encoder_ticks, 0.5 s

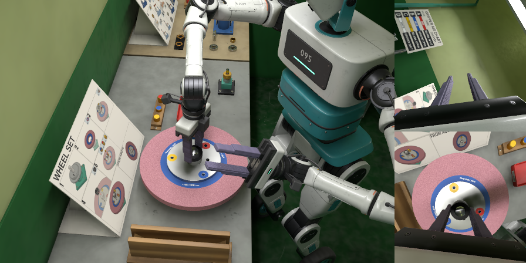R joints 107 10 -114 79 -69 73 119, 501 -30 142, 0 0 -100, -83 -55 0, 55. L joints 49 61 -76 127 -64 -58 17, 549 183 362, 87 -23 43, -45 -4 89, 45. Torso joints 374. Base. Camera 881 729 1102, -32 -62 -71, -89 46 1
3262,2163,749,2945,1261,2882,3399,55,2610,2741,1184,3488,1325,1387,2240,45,374,0,0,2048

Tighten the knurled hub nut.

3263,2162,748,2945,1263,2881,3416,73,2610,2741,1184,3488,1325,1387,2240,45,374,0,0,2048
